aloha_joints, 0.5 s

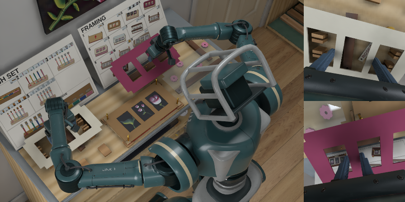R joints 83 39 -79 103 -112 88 -118, 526 -151 127, 35 1 -94, 0 100 1, 27. L joints 85 56 -92 85 -92 83 -151, 512 347 51, 1 0 -100, 0 100 0, 96. Torso joints 385. Base. Camera -326 693 1588, 39 -39 -83, -67 -74 3
[1.483, 0.973, -1.604, 1.476, -1.612, 1.454, -2.641, 0.87, 1.450, 0.684, -1.380, 1.800, -1.950, 1.528, -2.055, 0.25, 0.385, 0.000, 0.000, 0.000]

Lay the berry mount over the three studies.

[1.483, 0.974, -1.604, 1.477, -1.613, 1.454, -2.641, 0.76, 1.459, 0.474, -1.365, 1.851, -1.754, 1.707, -1.809, 0.13, 0.385, 0.000, 0.000, 0.000]
